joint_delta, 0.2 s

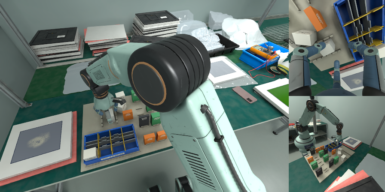R joints -30 30 88 -6 55 -92, 451 267 874, -3 -1 -100, -58 82 1, 67, tips 0 -41 147, 36 21 147, -36 20 146. Torso joints 191. Base. Camera 52 190 1437, 63 -17 -75, -26 -97 0

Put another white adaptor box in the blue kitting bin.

R548533428502532338501t500500500i500500500m500500500 B500500500
